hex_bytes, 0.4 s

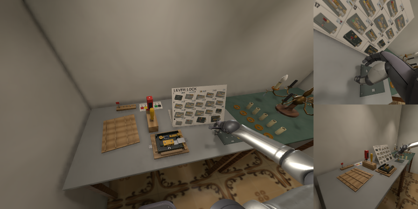R 395 611 397, -2 100 -1, 38 1 93, 41, tips 13 12 105, 20 66 105, 5 66 105, -8 34 55. Base. Camera 1508, 0 68 73, 100 0 0

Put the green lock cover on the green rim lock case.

438ABC8B67E67FDA0B807800800800800800800800800800800800800800800800
